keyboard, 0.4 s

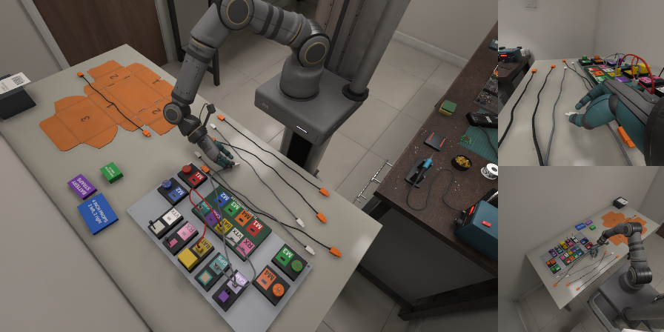R -21 665 489, 69 71 11, 21 -5 -98, 5, tips 12 27 105, 13 52 105, 6 37 63. Base. Camera 696, 4 82 58, 100 -5 0

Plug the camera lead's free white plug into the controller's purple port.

> f8 w1
